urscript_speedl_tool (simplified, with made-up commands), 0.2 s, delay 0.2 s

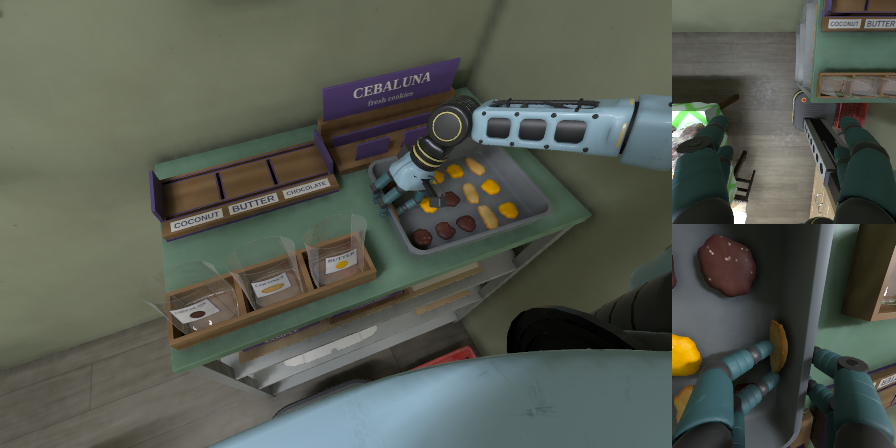R 109 532 387, -35 93 -6, -87 -35 -35, 20, tips 19 -18 130, 19 18 130, -19 17 130, -19 -13 129. L -395 196 81, 0 100 0, 94 0 34, 112, tips 19 66 131, 19 -66 131, -19 -66 131, -19 66 131. Base. Head -20 57. Camera 1417, 0 84 54, 100 0 0

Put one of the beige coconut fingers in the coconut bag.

right: speedl(in_tool([-0.002, 0.014, -0.017, 0.11, -0.02, 0.01]), a=5)
right: rq_move(210)
right: set_thumb([0.000, 0.000, 0.000])
right: set_index([0.000, 0.000, 0.000])
right: set_middle([0.000, 0.000, 0.000])
right: set_ring([0.000, 0.000, 0.000])
left: speedl(in_tool([0.000, 0.000, 0.000, 0.00, 0.00, 0.00]), a=5)
left: rq_move(0)
left: set_thumb([0.000, 0.000, 0.000])
left: set_index([0.000, 0.000, 0.000])
left: set_middle([0.000, 0.000, 0.000])
left: set_ring([0.000, 0.000, 0.000])
set_base([0.000, 0.000, 0.00])
set_head([0.00, 0.00])
